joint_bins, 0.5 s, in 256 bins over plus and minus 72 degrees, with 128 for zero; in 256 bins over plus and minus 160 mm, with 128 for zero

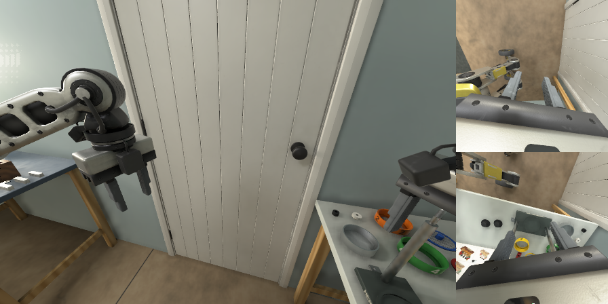R joints 122 58 -95 124 -63 99 -51, 325 -212 264, 0 -1 -100, 88 47 0, 73. L joints 98 71 -69 125 -71 111 -47, 319 280 250, 0 0 -100, 96 -27 0, 43. Torso joints 372. Base. Camera 129 24 477, 87 23 -44, 26 -97 0

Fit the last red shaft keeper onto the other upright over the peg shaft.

135 142 123 103 118 148 127 170 128 128 128 128 128 128 128 100 128 128 128 128
